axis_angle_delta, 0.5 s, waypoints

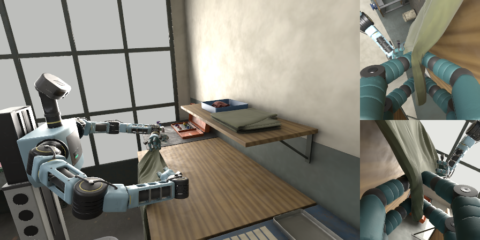R 514 -171 104, -12 95 -28, -40 21 89, 0, tips 19 -8 132, 19 8 133, -19 1 130, -19 -13 131. L 515 166 103, -21 -93 -30, 43 19 -88, 0, tips 19 5 132, 19 -8 132, -19 -8 133, -19 8 133. Base. Camera 402 -990 589, 24 94 -25, 96 -27 -8

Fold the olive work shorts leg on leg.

right position: 0.0 0.0 0.0; rotation: -0.34 0.93 0.17 0.1; thumb: 0.0 2.4 -1.4; index: 0.0 -3.6 -2.5; middle: 0.0 -2.9 -2.1; ring: 0.0 3.1 -1.8
left position: 0.0 0.0 0.0; rotation: 0.00 0.95 0.30 0.1; thumb: -0.1 -2.4 -1.5; index: 0.0 3.5 -2.4; middle: 0.0 3.7 -2.6; ring: 0.0 -3.6 -2.5
base: 4.3 0.0 0.0
